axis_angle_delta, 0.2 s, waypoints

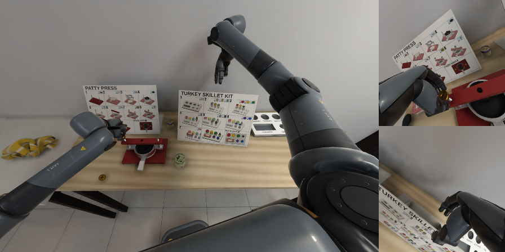R 674 -332 316, -45 16 -88, 83 -29 -48, 51, tips 17 13 124, 27 80 125, 6 80 124, -13 41 66. L 582 198 154, 1 -2 -100, -100 0 -1, 22, tips 17 -25 123, 25 -64 125, 6 -64 124, -13 -42 57. Base. Camera 127 -21 645, 65 -18 -74, -27 -96 0

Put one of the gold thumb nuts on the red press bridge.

right position: 0.0 0.0 0.0; gripper: 5.0; thumb: 0.0 0.0 0.0; index: 0.0 0.1 -0.1; middle: 0.0 0.0 0.0; ring: 0.0 0.0 0.0
left position: 0.0 0.0 0.0; rotation: 0.09 0.74 -0.67 0.2; gripper: 0.7; thumb: 0.2 -1.5 -0.3; index: -0.1 0.7 -0.2; middle: 0.0 0.7 -0.2; ring: 0.0 0.0 0.0
base: 0.0 0.0 0.0
